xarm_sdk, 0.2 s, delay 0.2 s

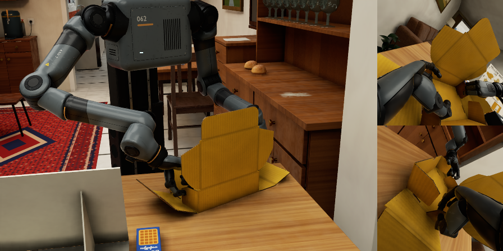R 501 -142 39, 38 11 -92, -5 99 10, 0, tips 17 35 107, 24 49 108, 6 45 63, -14 42 56. L 455 70 71, 2 -98 -21, -99 -4 12, 41, tips 19 -7 117, 27 -85 118, 6 -44 75, -13 -40 67. Base. Camera 1414 -721 589, -80 52 -30, 55 84 -3
right.set_servo_cartesian([500.7, -142.1, 39.0, 173.9, 22.5, -179.5])
right.set_gripper_position(0)
right.move_thumb(17.2, 35.3, 107.0)
right.move_index(24.2, 49.5, 108.0)
right.move_middle(5.6, 45.0, 63.1)
right.move_ring(-13.5, 42.5, 56.0)
left.set_servo_cartesian([454.9, 69.7, 71.5, 150.0, -75.8, -58.3])
left.set_gripper_position(361)
left.move_thumb(19.5, -6.9, 116.7)
left.move_index(27.2, -84.7, 117.9)
left.move_middle(5.6, -43.7, 74.8)
left.move_ring(-13.1, -40.4, 66.6)
base.move(0.0, 0.0, 0.0)

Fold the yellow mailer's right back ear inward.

right.set_servo_cartesian([500.8, -142.0, 36.7, 174.0, 22.3, -179.4])
right.move_thumb(18.6, 42.4, 104.0)
right.move_index(23.2, 42.0, 102.7)
right.move_middle(5.6, 44.6, 63.4)
right.move_ring(-13.4, 42.0, 56.2)
left.set_servo_cartesian([471.1, 69.6, 59.9, 160.2, -77.0, -68.7])
left.set_gripper_position(347)
left.move_thumb(14.6, -9.1, 116.1)
left.move_index(26.8, -84.9, 117.9)
left.move_middle(5.6, -43.9, 74.6)
left.move_ring(-13.1, -40.4, 66.4)
